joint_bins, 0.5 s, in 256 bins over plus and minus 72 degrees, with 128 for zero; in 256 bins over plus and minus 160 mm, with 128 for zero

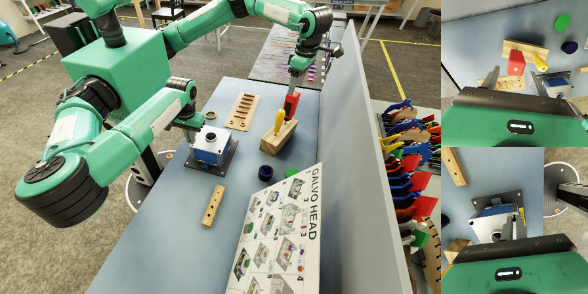R joints 109 44 -99 136 -77 84 0, 381 -149 128, 0 0 -100, -100 0 0, 8. L joints 117 18 -110 66 -62 92 24, 701 111 251, -1 1 -100, -33 -94 0, 65. Torso joints 568. Base. Camera 669 -586 666, -24 61 -75, 94 33 -3

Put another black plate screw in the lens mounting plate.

127 127 127 128 126 127 129 0 128 128 128 128 128 128 128 150 128 128 128 128
